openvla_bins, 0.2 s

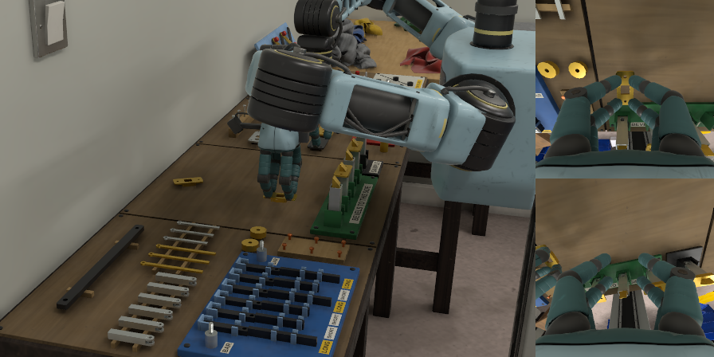R 86 -83 1465, -1 93 37, 46 -32 83, 35, tips 18 -26 131, 19 26 131, -19 25 131, -19 -26 131. L 22 19 1351, 1 93 37, 26 -36 90, 8, tips 19 12 129, 19 -12 129, -19 -11 130, -19 13 129. Base. Camera 573, 2 -93 -37

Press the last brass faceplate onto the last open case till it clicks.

107 132 127 127 186 152 81 128 128 128 128 128 128 128 128 128 128 128 128 142 112 116 121 180 140 0 128 128 128 128 128 128 128 128 128 128 128 128 128 128 128
